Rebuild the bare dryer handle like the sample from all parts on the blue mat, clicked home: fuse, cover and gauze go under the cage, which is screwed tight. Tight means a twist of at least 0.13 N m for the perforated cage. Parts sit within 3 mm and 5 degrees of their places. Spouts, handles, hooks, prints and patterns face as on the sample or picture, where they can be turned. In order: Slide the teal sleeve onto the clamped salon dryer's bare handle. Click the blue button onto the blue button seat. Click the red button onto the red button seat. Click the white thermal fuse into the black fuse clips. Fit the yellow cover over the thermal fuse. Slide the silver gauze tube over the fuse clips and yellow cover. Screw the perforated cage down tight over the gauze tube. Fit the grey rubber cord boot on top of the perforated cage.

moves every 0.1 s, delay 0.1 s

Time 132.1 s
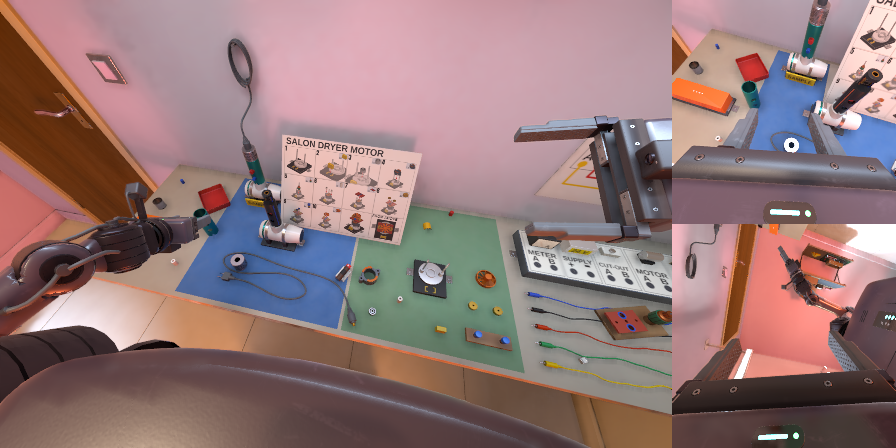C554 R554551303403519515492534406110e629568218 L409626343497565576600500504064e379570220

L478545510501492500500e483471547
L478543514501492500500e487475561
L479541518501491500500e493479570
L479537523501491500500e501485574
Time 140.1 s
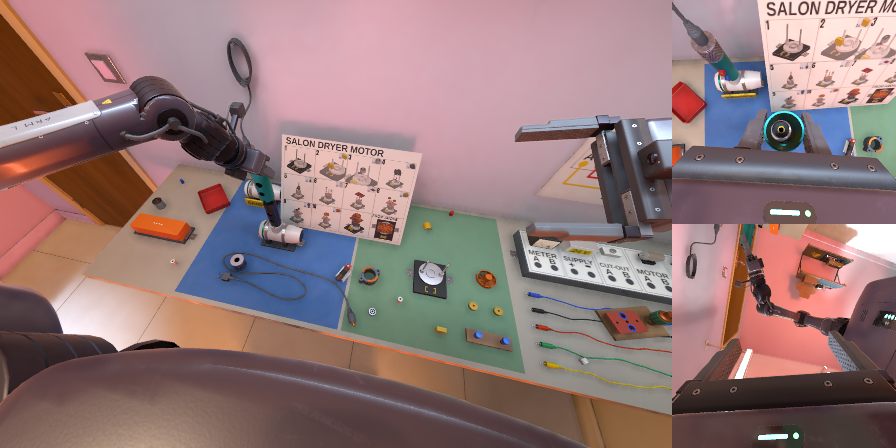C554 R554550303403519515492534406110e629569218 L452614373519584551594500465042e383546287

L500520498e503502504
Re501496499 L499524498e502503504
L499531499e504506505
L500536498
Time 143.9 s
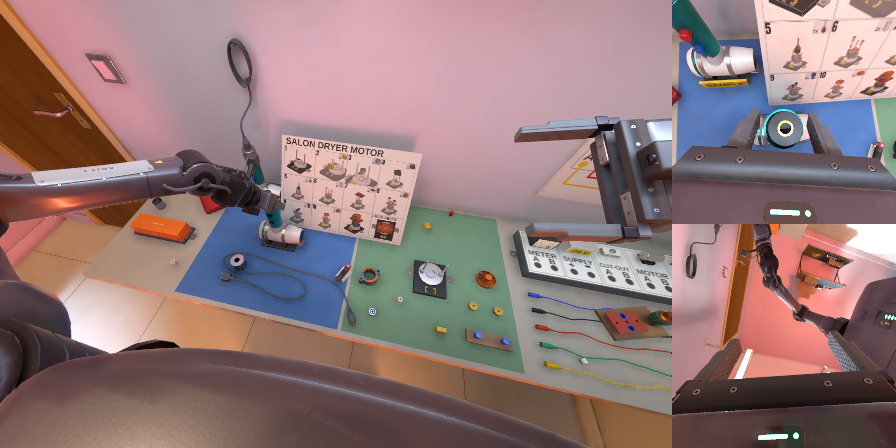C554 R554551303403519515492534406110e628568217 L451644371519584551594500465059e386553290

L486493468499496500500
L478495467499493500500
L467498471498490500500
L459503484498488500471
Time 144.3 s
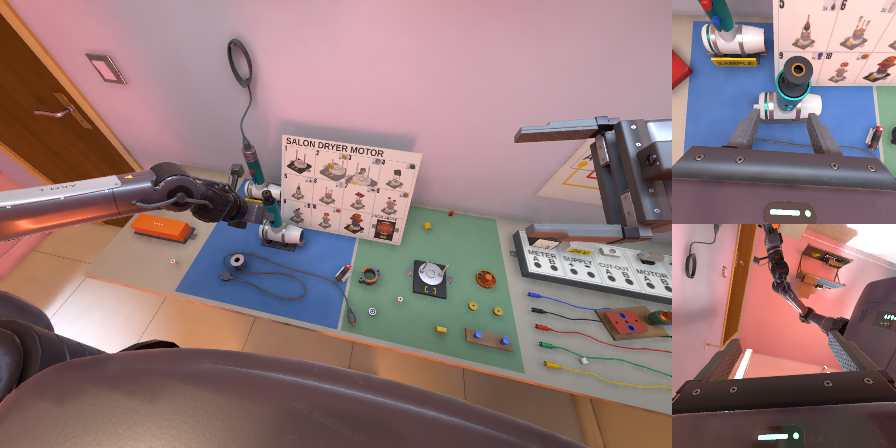C554 R554551303403519515492534406110e628568218 L443641358515584552596500472059e379553280

L455507504498488500500
L455511519498488500500
L457513528499488501500
L460513531499488501500
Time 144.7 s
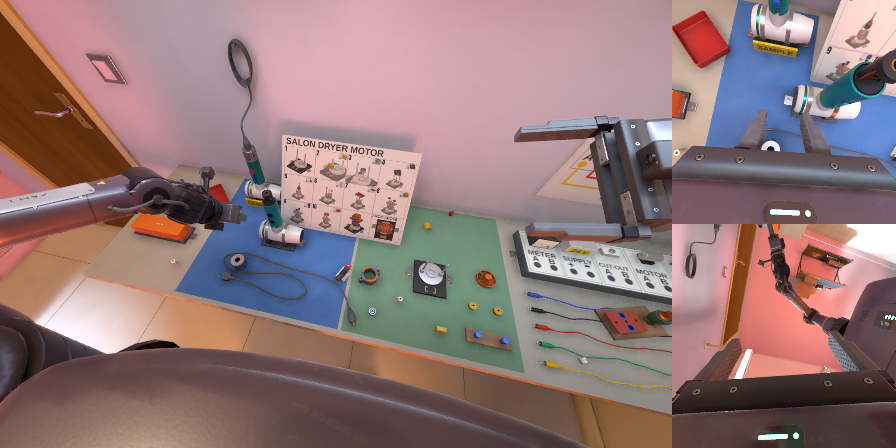C554 R554551303403519515492534406110e629568218 L424645362506586551600499490034e376552273

L462512532499488500500e509500522
L463512532500487500500
L464510532501488501500
L468511525500490501500
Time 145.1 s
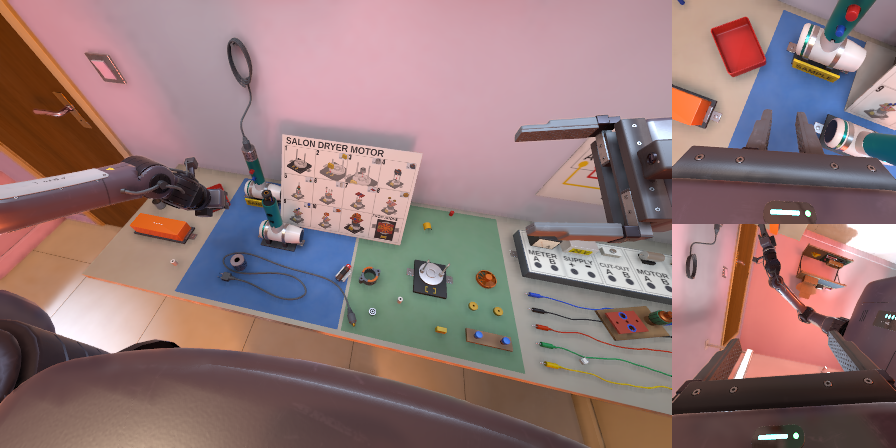C554 R554550303403519515492534406110e629568218 L407651376496586550600499509030e379553281

L476507518501492501500
L485504509501495501500
L494500502
hold
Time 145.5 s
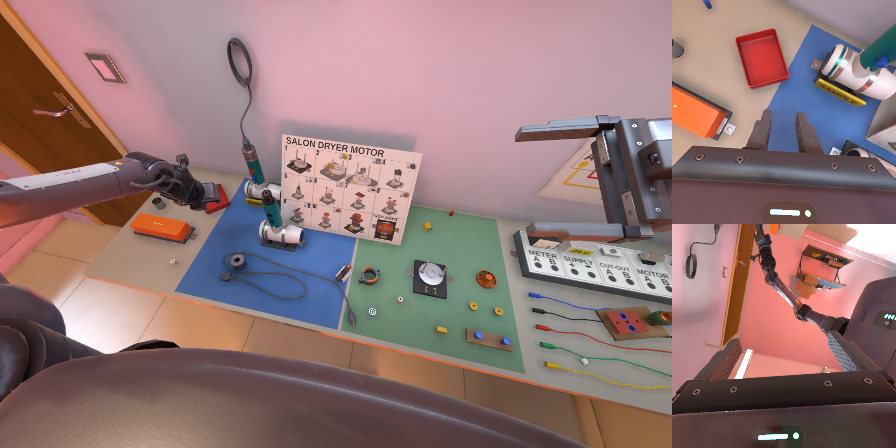C554 R554550303403519515492534406110e629568217 L397654383490586550598500519030e383555286

L500499499500500500500
hold
L501499499
B501502500
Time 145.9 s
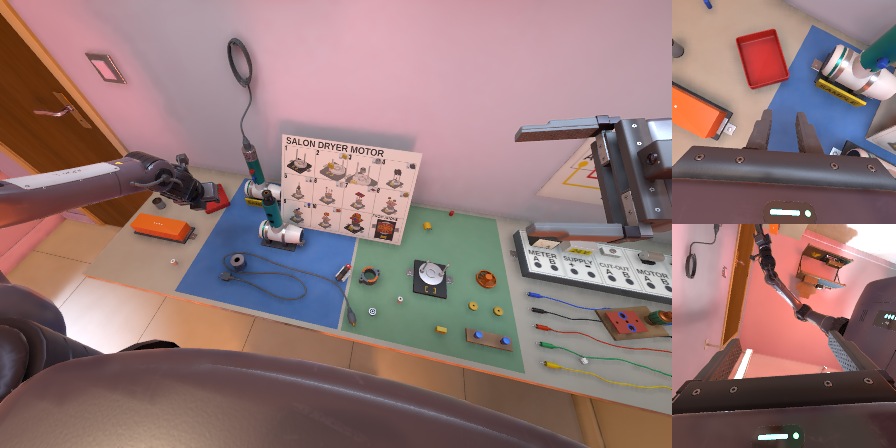C554 R554550303403519515492534406110e629568218 L397654383490586550598500519030e383555287

B505509500
B511519500
B517529500
B521537500
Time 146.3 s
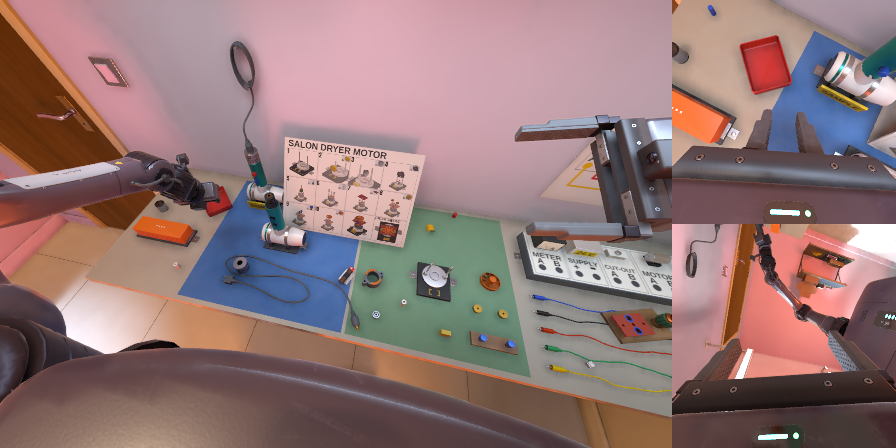C553 R554550303403518515492534406110e628568218 L397653384490586550598501519030e383555288

B525545501
B528550501
L499499498 B531554500
B532556500
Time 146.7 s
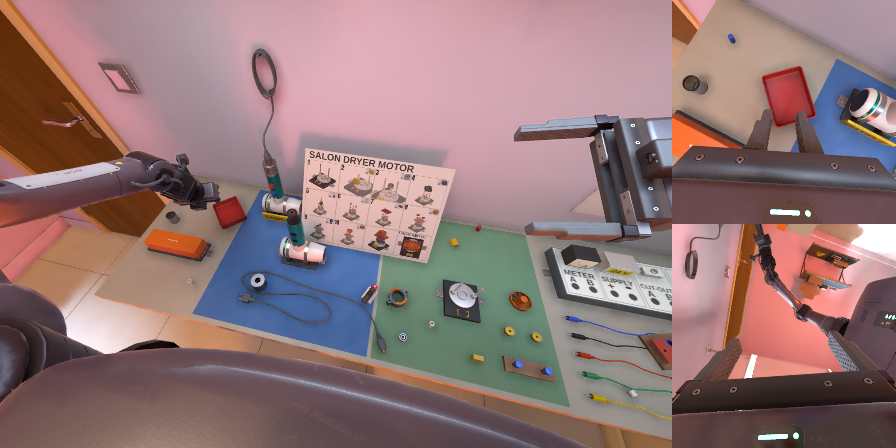C554 R554550303403519515492534406110e631568215 L397654383490586550598500519030e386555285

B532556500
B531554500
B530551500
B527547500
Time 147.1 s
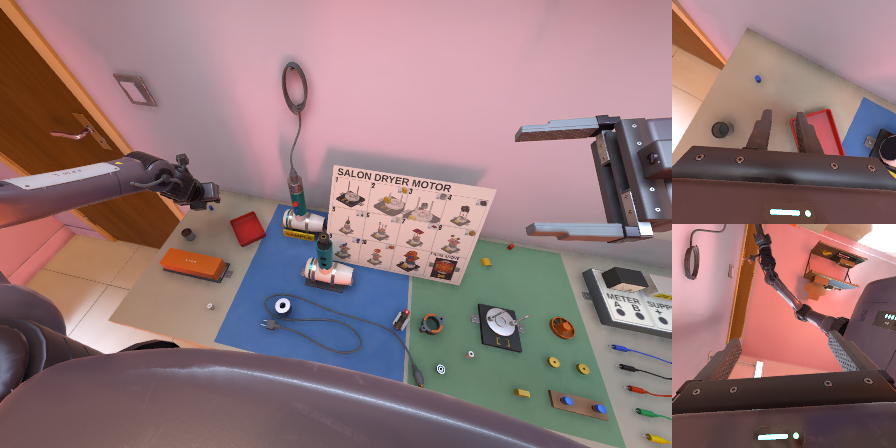C554 R554550303403519515492534406110e632568215 L398654383490586550598500519030e386555284

B523541500
B518533500
B513524500
B508514500
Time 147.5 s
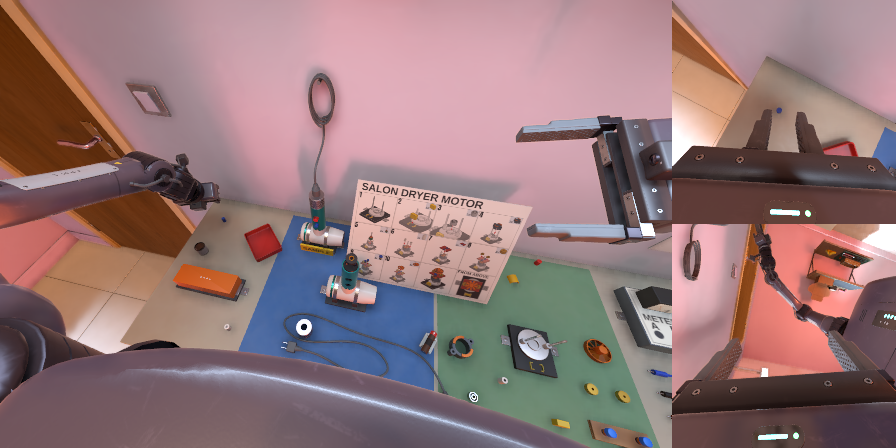C554 R554550302403519515492534406110e631568215 L398654382490586550598500519030e386554284

hold
hold
hold
hold
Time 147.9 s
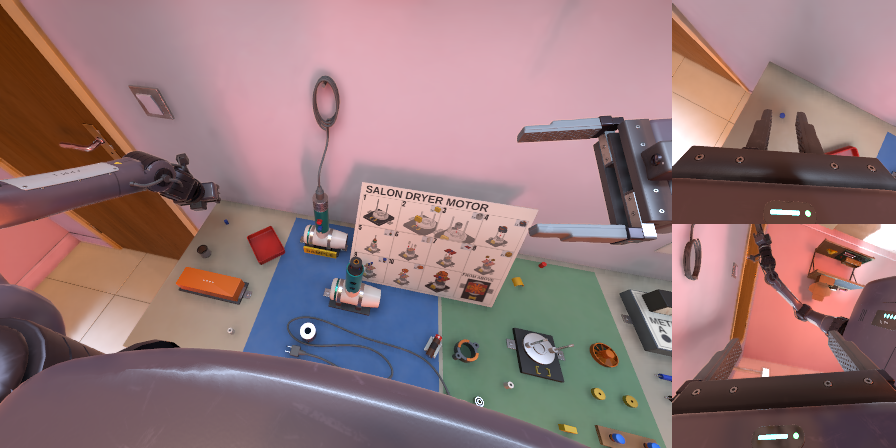C554 R554550302403519515492534406110e629568217 L398654383490586550598500519030e383554286

hold
hold
hold
hold
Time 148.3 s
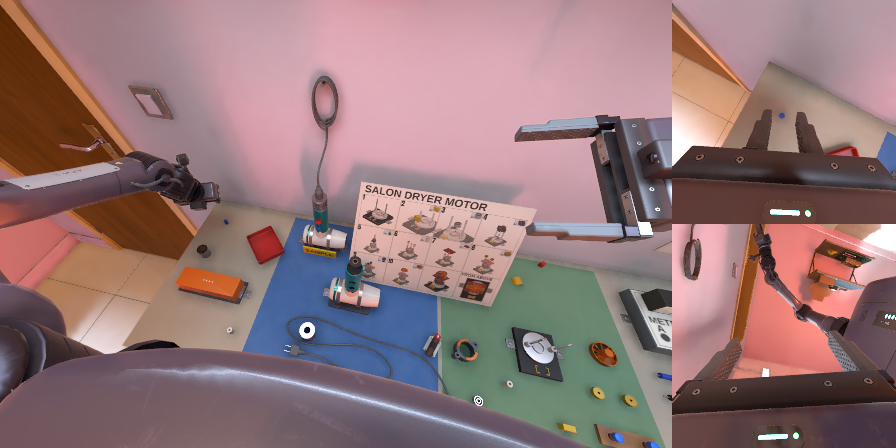C554 R554550303403519515492534406110e629568217 L398654383490586550598500519030e384555287

hold
hold
L501506498
L500516497
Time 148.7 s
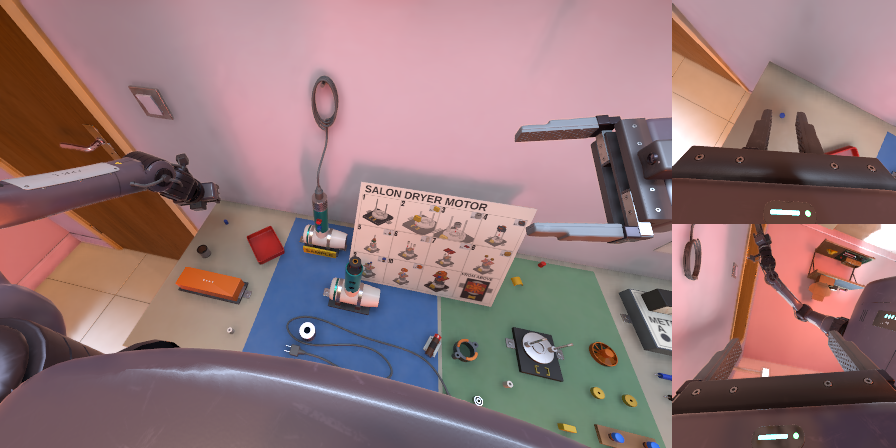C554 R554550303403519515492534406110e629568218 L397654383490586550598500519030e383555287

L500526494
L501532493
L501534496
L501531501
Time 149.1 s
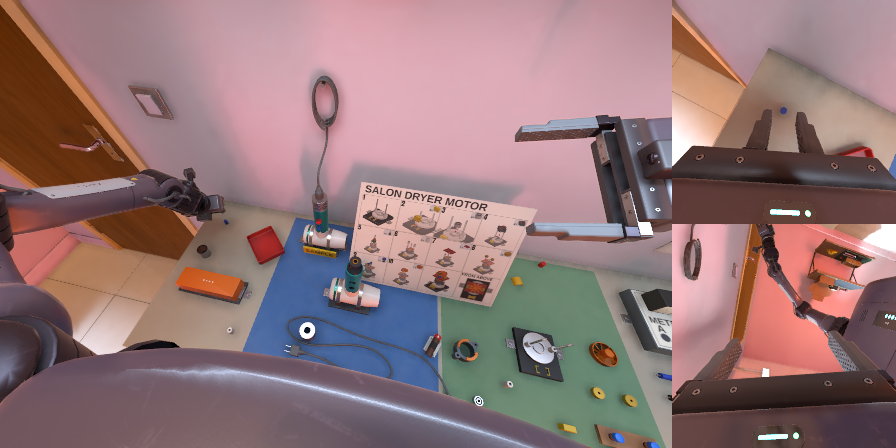C554 R554550303403519515492534406110e629568217 L398667381490586550598500519030e385558289

L500523504
L499515505
L499506503
hold
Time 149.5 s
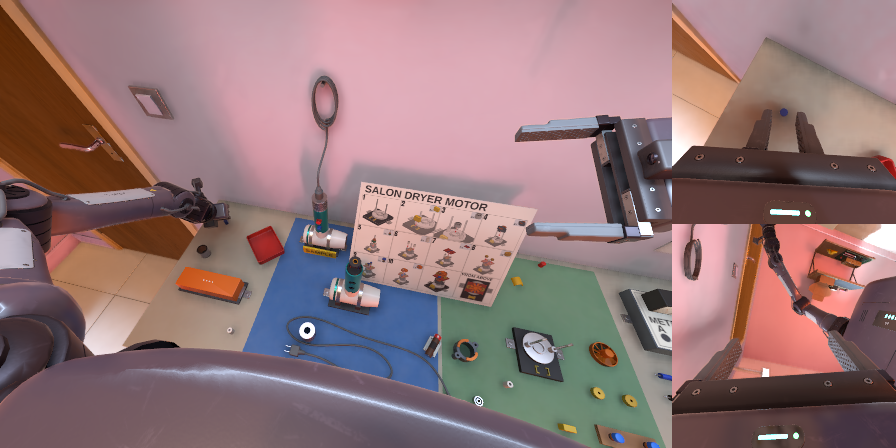C554 R554550303403519515492534406110e629568217 L397676383490586550598500519030e390564294

hold
hold
L500499499
L500504501
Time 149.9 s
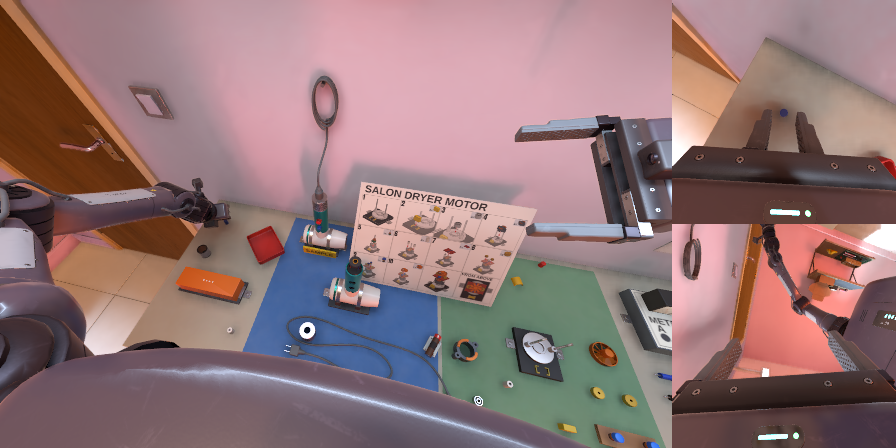C554 R554550303403519515492534406110e629568218 L397676383490586550598500519030e391564294

L500511504500499500500
L500515506
L499514507
L499509504501500500500
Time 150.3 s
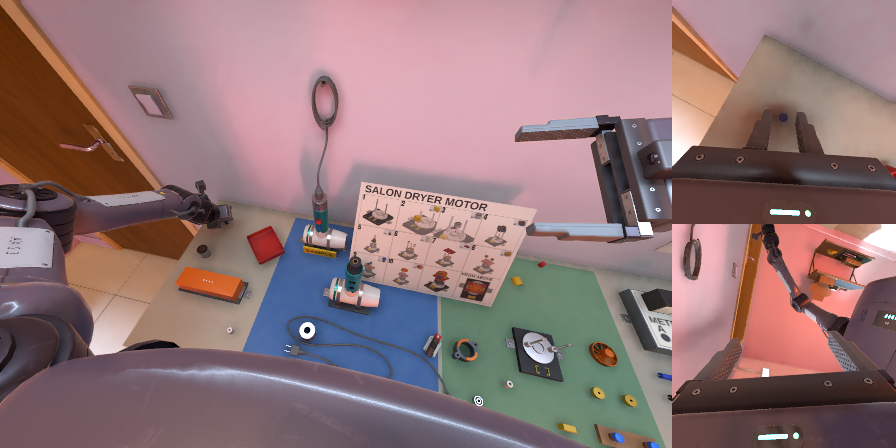C554 R554550303403519515492534406110e629568217 L397682386490586550598500520030e394568297

hold
L499499499
hold
L500499499500500500477
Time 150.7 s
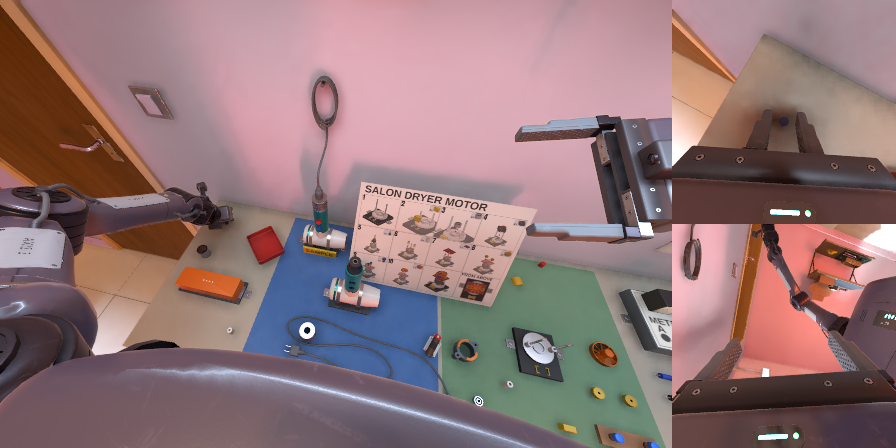C554 R554550303403519515492534406110e629568217 L397683387490586550598500520030e396570298

hold
hold
hold
hold
hold
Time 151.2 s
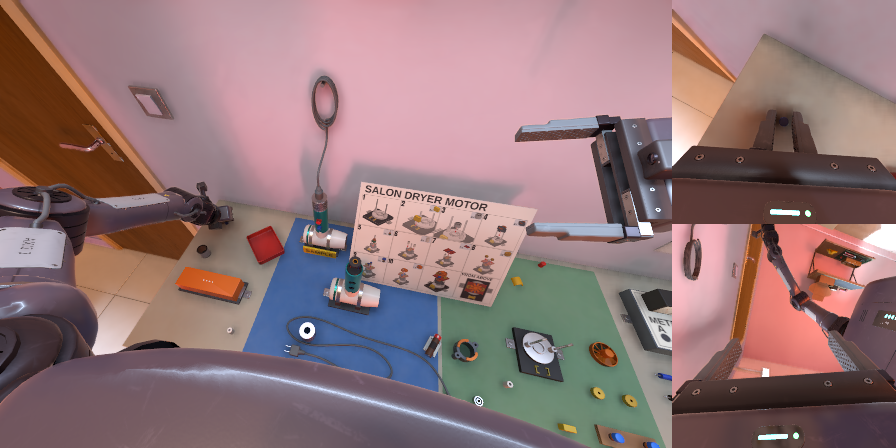C554 R554550303403519515492534406110e629568217 L397683387490586550598500520012e396570298

hold
hold
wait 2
L500489499
L500478499502498499500
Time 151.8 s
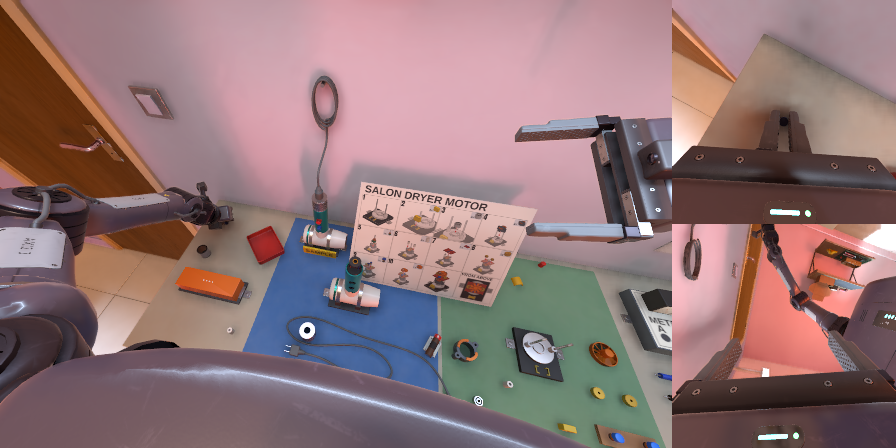C554 R554550303403519515492534406110e629568217 L397683387490586550598500520011e396570298

L501472499506493497500
L503471498510489496500e485487488
L505471495511488495500
L508472492512488495500
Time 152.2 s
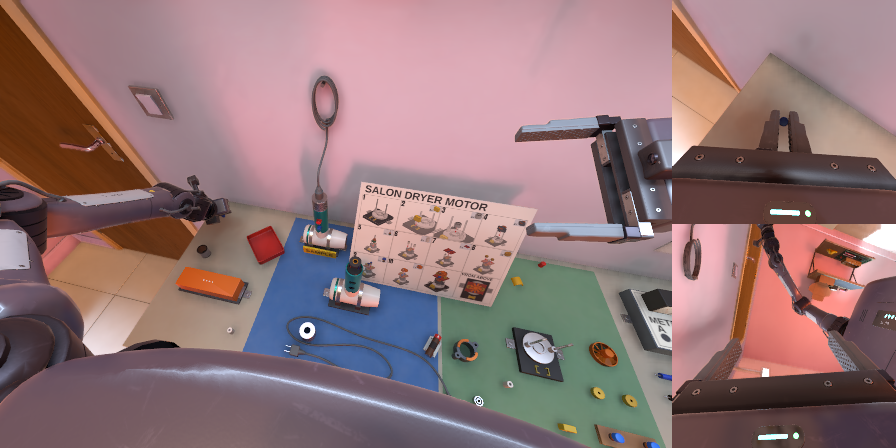C554 R554550303403519515492534406110e629568217 L398671387487580558595493531011e389564293

L512475490512488494500
L515478488512488493500
L516480486513489493500
L517482484513490493500
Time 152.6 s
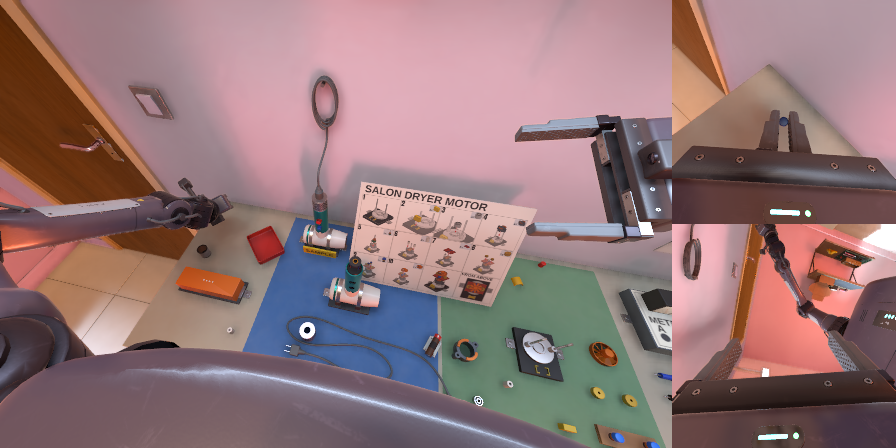C554 R554550303403519515492534406110e629568218 L403660382482570569586477545011e383561285

L517484483513490493500
L518486483513490493500
L519487483513491492500
L519487483513491492500
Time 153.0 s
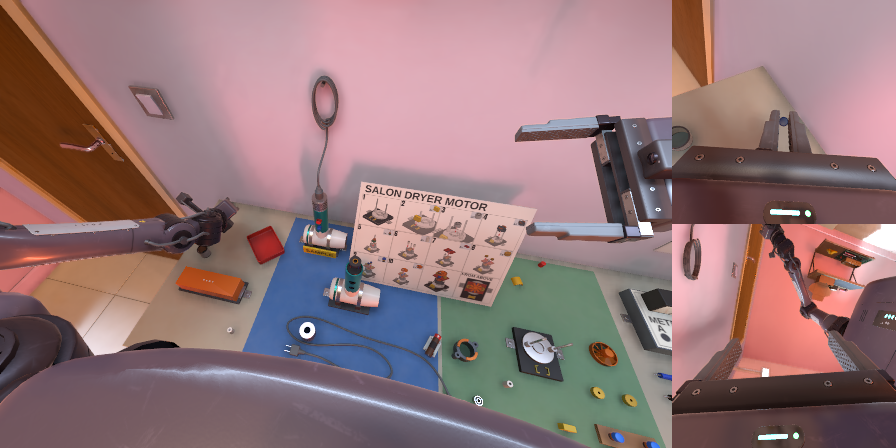C554 R554550303403519515492534406110e629568218 L411654375478558579575459551011e380561281

L519488483514492492500
L520489482514493491500
L520489482514493491500e512512515
L520489482514493491500e517519519
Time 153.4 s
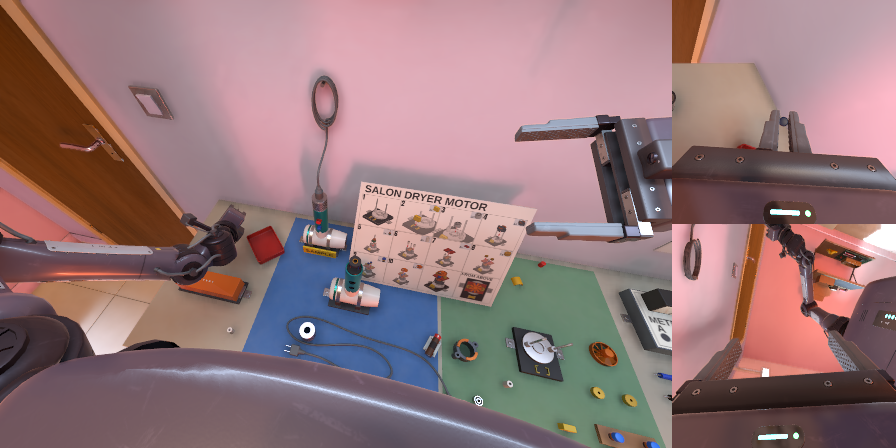C554 R554550303403519515492534406110e629568218 L420649368475544586562439550011e381564282

L521489482514494491500e520528517
L520491482514495491500e521536511
L518493486511497493500e514540494
L510495491507498496500e504537477
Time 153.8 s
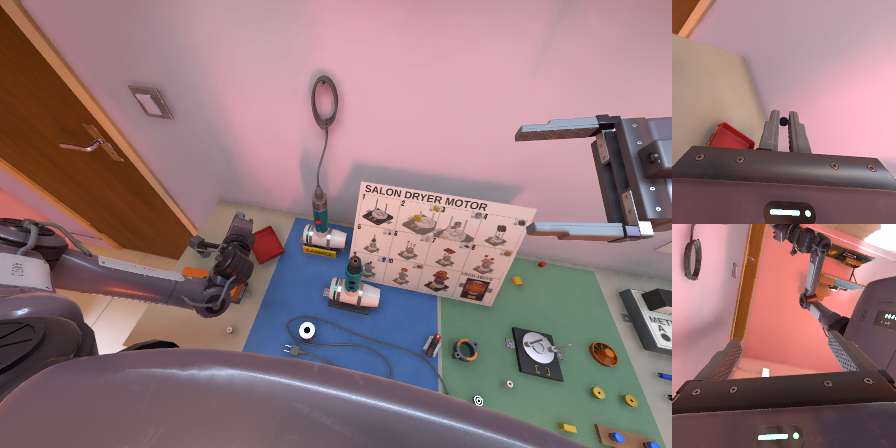C554 R554550303403519515492534406110e629568218 L428644360473531591548422541011e388574288

L505496493505498497500e500532471
L504495494505498497500e501528471
L505495494505499497500e504525474
L505496494505499497500e505522476
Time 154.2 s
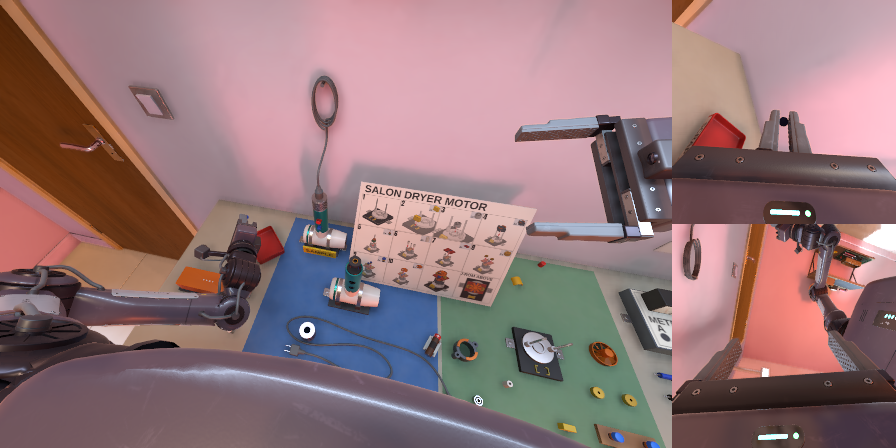C554 R554550303403519515492534406110e629568218 L431643358471526592542417536011e389589277

L510494491508498495500e511530469
L515491485512497492500e519538459
L517489481514497490500e525538456
L518488480515497490500e527532460
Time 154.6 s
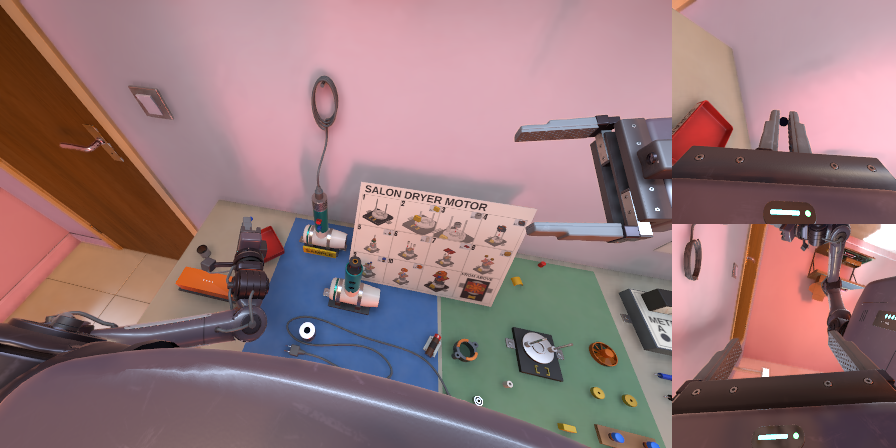C554 R554550303403519515492534406110e629568218 L437640353470516594533409526011e394602262

L519487480515497490500e528525466
L518487481515498490500e527520470
L516488484513499491500e523515475
L513489487511500492500e518511480
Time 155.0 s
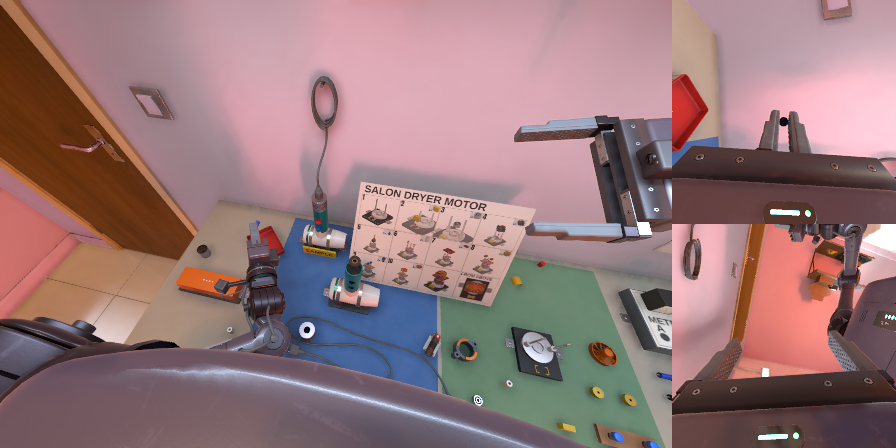C554 R554551303403519515492534406110e628568218 L445635345468500595518402506011e406613246

L508492491507500495500e512506487
L503497496503500498500e505502495
Le501500499
hold
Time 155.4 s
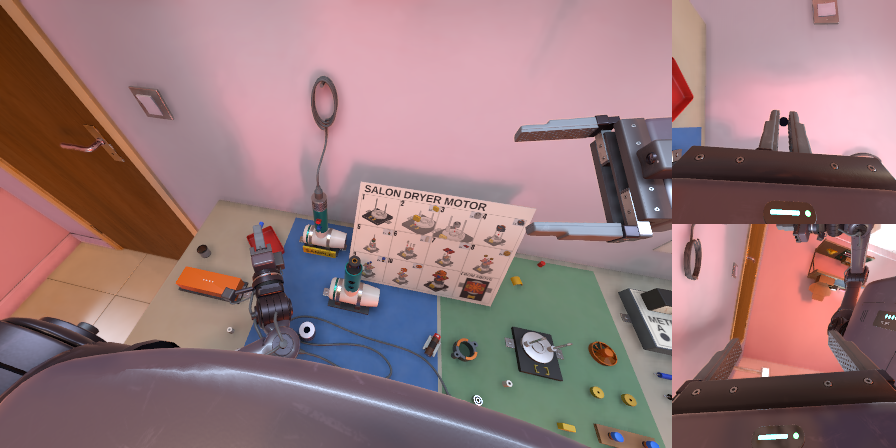C554 R554550303403519515492534406110e628568218 L448632342467493594512401497011e411616241

hold
hold
hold
L498500499
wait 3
B498497500
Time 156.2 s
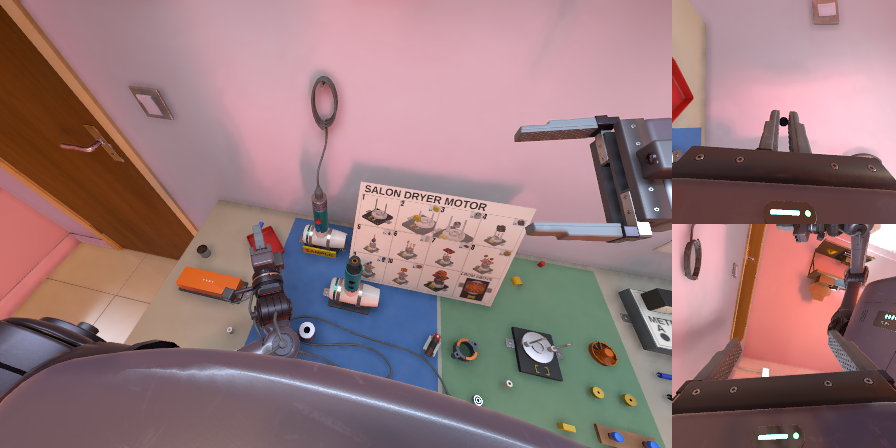C554 R554551303403519515492534406110e628568218 L448632342467493594512401497011e411616240

B494490500
B488480500
B482471500
B476462500
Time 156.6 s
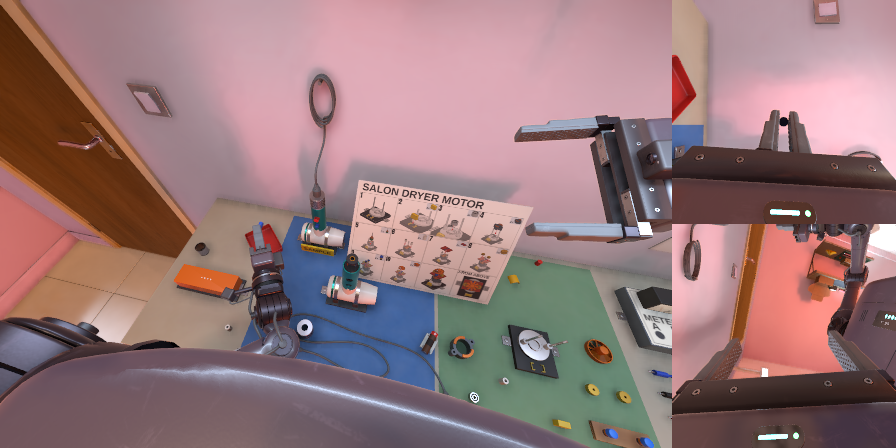C554 R554550303403519515492534406110e630568216 L448633342467494594512401498011e413616239

B472455500
B469450500
B467447500
B466446500
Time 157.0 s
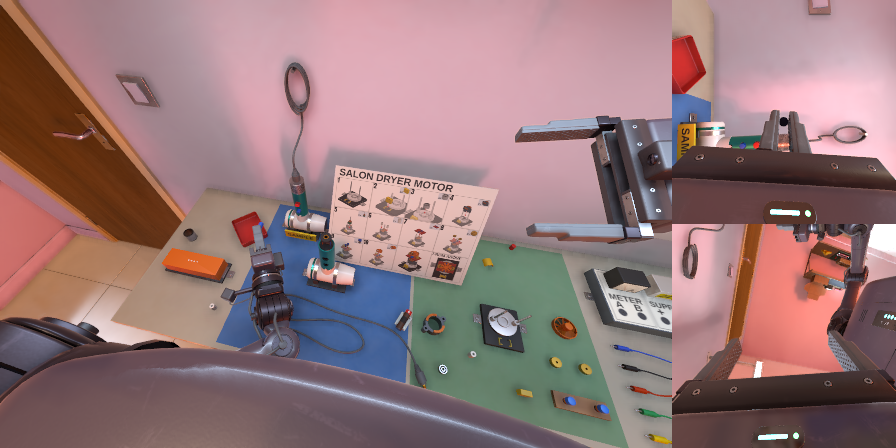C554 R554550303403519515492534406110e629568218 L448632342467493594512401497011e411616240

B466446500
B468448500
B471453500
B474459500
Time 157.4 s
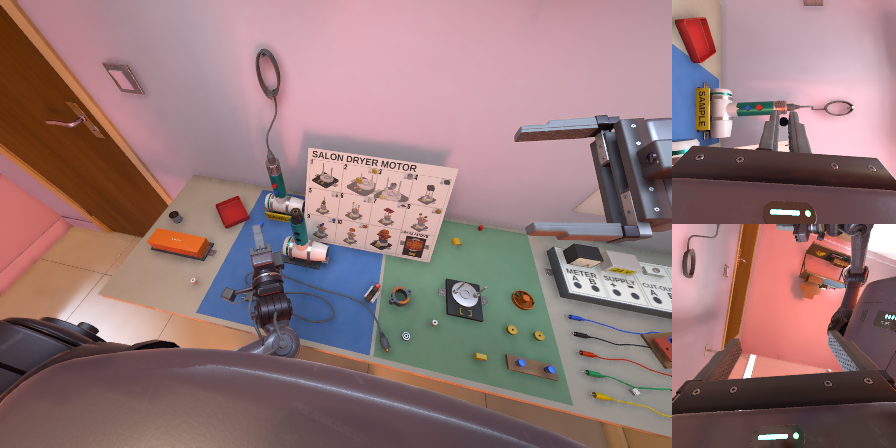C554 R554550303403519515492534406110e628568218 L448632342467493594512401497011e411616241

B478466500
B484474500
B490483500
hold
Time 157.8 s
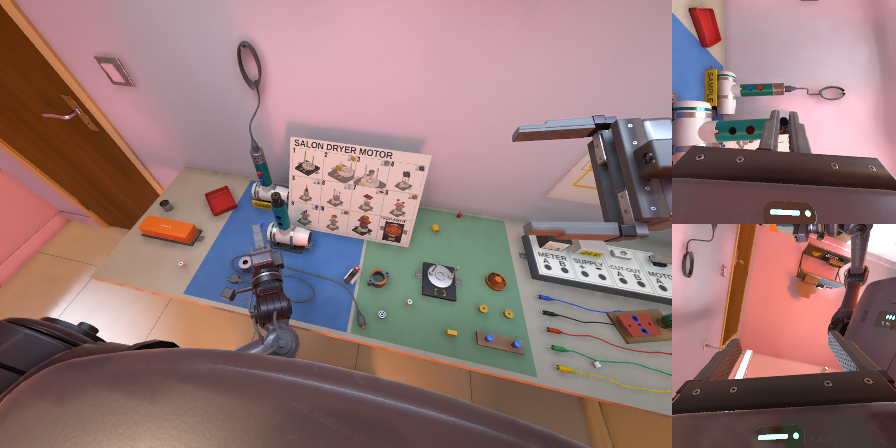C553 R553551304403519515492534406110e627568219 L447632343467493594512401497011e410616242

hold
hold
hold
hold
